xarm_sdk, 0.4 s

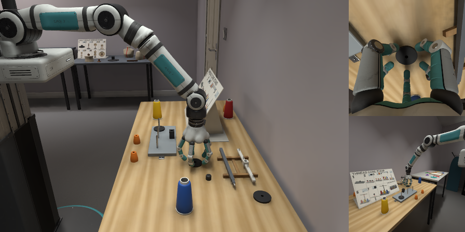R 702 -117 29, 0 0 -100, 21 -98 0, 67, tips 0 -41 147, 40 -13 146, 24 33 147, -25 34 146, -40 -13 146. Base. Camera 593 -1009 589, 3 92 -39, 100 -4 -2
arm.set_servo_cartesian([702.1, -117.3, 29.1, -179.8, 0.0, 12.2])
arm.set_gripper_position(360)
arm.move_thumb(0.0, -41.2, 146.7)
arm.move_index(40.3, -13.3, 146.2)
arm.move_middle(24.2, 33.4, 146.6)
arm.move_ring(-24.6, 34.0, 146.1)
arm.move_little(-40.4, -13.3, 146.3)
base.move(0.0, 0.0, 0.0)

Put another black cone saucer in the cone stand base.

arm.set_servo_cartesian([702.1, -117.4, 17.2, -179.9, -0.1, 12.2])
arm.set_gripper_position(338)
arm.move_thumb(0.0, -39.4, 146.7)
arm.move_index(37.8, -12.4, 146.9)
arm.move_middle(22.8, 31.7, 146.6)
arm.move_ring(-23.3, 32.1, 147.0)
arm.move_little(-37.8, -12.5, 146.9)
